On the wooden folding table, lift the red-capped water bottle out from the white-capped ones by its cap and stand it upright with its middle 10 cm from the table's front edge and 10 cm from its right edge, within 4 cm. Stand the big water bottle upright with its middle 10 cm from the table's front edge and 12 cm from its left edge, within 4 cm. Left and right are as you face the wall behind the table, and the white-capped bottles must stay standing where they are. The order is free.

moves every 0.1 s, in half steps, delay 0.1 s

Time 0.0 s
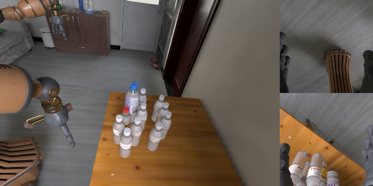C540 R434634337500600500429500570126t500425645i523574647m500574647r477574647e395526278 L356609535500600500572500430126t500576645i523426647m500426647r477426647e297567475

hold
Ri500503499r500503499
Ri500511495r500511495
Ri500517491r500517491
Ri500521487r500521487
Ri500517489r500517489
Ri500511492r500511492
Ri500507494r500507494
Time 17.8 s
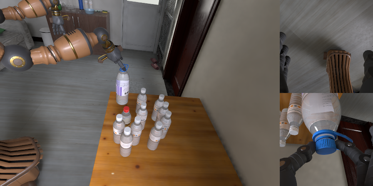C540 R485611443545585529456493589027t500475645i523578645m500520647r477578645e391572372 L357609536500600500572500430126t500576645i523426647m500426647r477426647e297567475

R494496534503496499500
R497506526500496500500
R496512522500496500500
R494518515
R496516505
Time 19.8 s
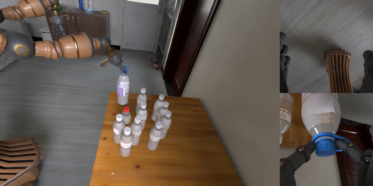C540 R485622452544584531453493588034t500472645i523579645m500523647r477579645e392565382 L356609535500600500572500430126t500576645i523426647m500426647r477426647e297567475

R500464496t500486500i500516490m500513500r500516490
R501446485500504500500t500491500i500518488r500518488
R503438474499506502500t500497500i500513491r500513491
R509436448499508504500i500509493r500509493
R513438424498512506500t500501500i500505496r500505496
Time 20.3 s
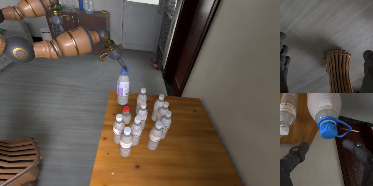C540 R486610448544585529455492589058t500461645i523598633m500536647r477598633e392567379 L356609535500600500572500430126t500576645i523426647m500426647r477426647e297567475

R513454407498514506500i500503497r500503497
R515472397498514506500
R516490393498512506500
R518502394498512506500
R516514395498514506500
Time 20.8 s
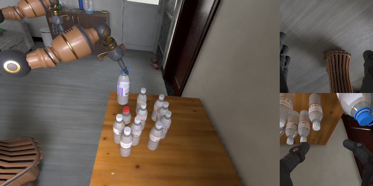C540 R490602421543587523467492594058t500461645i523602629m500537647r477602629e396572362 L356609535500600500572500430126t500576645i523426647m500426647r477426647e297567475

R515522397498514506500
R516532399498512506500
R517540404500512504500
R514546418500512504500
R510548433499510504500
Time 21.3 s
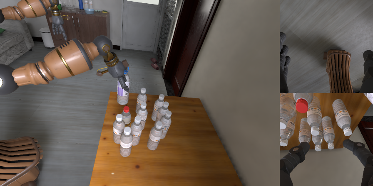C540 R494610394541590517479491597058t500461645i523602629m500537647r477602629e398574341 L356609535500600500572500430126t500576645i523426647m500426647r477426647e297567475

R507546453499508504500
R503544469499508504500
R503536482
R499528491497504501500
R499514497
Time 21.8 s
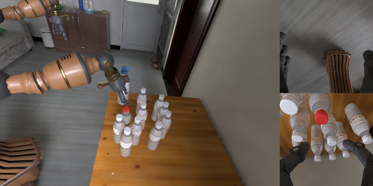C540 R495622384539591513486492599058t500461645i523602629m500537647r477602629e397574335 L356609535500600500572500430126t500576645i523426647m500426647r477426647e297567475

R500502500
hold
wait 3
R502502501
R502504501
hold
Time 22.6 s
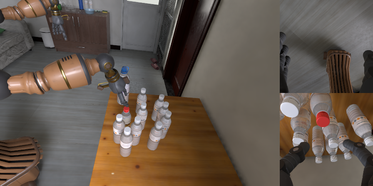C540 R495624384539591512487493599058t500461645i523602629m500537647r477602629e397575336 L356609535500600500572500430126t500576645i523426647m500426647r477426647e297567475

hold
R500500500t500501500m500499500
R500510500t500505500m500495500
R500524500
R498538499t500505500m500495500
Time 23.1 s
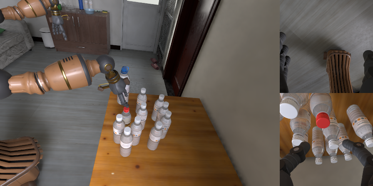C540 R495626384539591512487493599054t500463645i523602629m500534647r477602629e397575336 L356609535500600500572500430126t500576645i523426647m500426647r477426647e297567475

R498548499t500505500m500494500
R500552500t500505500m500494500
R500548500t500505500m500494500
R500538500t500505500m500494500
R498528499t500505500m500494500
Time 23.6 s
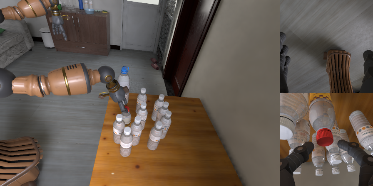C540 R495639384539591512487493599039t500470645i523602629m500526647r477602629e396576340 L356609535500600500572500430126t500576645i523426647m500426647r477426647e297567475

R498516499t500505500m500494500
R498510499t500505500m500494500
Rt500505500m500494500
Rt500502500m500499500
Rt500508498i500498502m500486495r500498502
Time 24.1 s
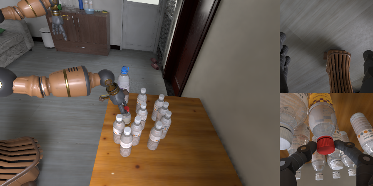C540 R495642384539591512487492599028t500475645i523602629m500520647r477602629e395577341 L356609535500600500572500430126t500576645i523426647m500426647r477426647e297567475

Rt500517494i500496504m500474488r500496504
Rt500523490i500494505m500465481r500494505
R500500500i500494505m500467482r500494505
Rt500523490i500494505m500466482r500494505
Ri500493505r500493505
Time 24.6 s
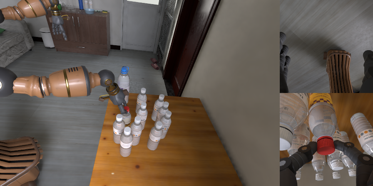C540 R495642384539591512487493599024t500477644i523596634m500519646r477596634e395577341 L356609535500600500572500430126t500576645i523426647m500426647r477426647e297567475

Rt500522491i500493505r500493505
R500492500i500494504r500494504
R500486500i500494504r500494504
R500476500
R500462500
